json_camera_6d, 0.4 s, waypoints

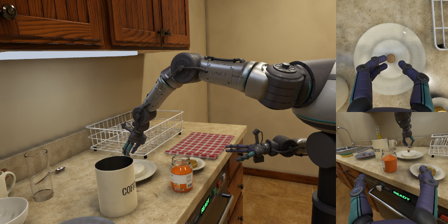R 211 135 818, -99 14 -7, -9 -20 98, 83, tips 0 -50 96, 8 49 97, -8 49 97. L -136 146 906, -35 83 45, 56 -20 80, 18, tips 0 16 96, 8 -14 97, -8 -12 97. Camera 408, -6 -98 -21
{"right": {"position": [0.211, 0.135, 0.818], "rotation": [-0.123, -0.970, -0.210, -0.093, -0.199, 0.976], "gripper": 0.083, "thumb": [0.000, -0.050, 0.096], "index": [0.008, 0.049, 0.097], "middle": [-0.008, 0.049, 0.097]}, "left": {"position": [-0.136, 0.146, 0.906], "rotation": [-0.754, -0.527, 0.393, 0.559, -0.200, 0.805], "gripper": 0.018, "thumb": [0.000, 0.016, 0.096], "index": [0.008, -0.014, 0.097], "middle": [-0.008, -0.012, 0.097]}}

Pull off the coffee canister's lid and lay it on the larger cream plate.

{"right": {"position": [0.211, 0.135, 0.818], "rotation": [-0.123, -0.970, -0.210, -0.093, -0.199, 0.975], "gripper": 0.083, "thumb": [0.000, -0.051, 0.096], "index": [0.008, 0.049, 0.097], "middle": [-0.008, 0.049, 0.097]}, "left": {"position": [-0.106, 0.070, 0.866], "rotation": [-0.754, -0.526, 0.393, 0.558, -0.199, 0.805], "gripper": 0.052, "thumb": [0.000, 0.034, 0.096], "index": [0.008, -0.032, 0.097], "middle": [-0.008, -0.032, 0.097]}}
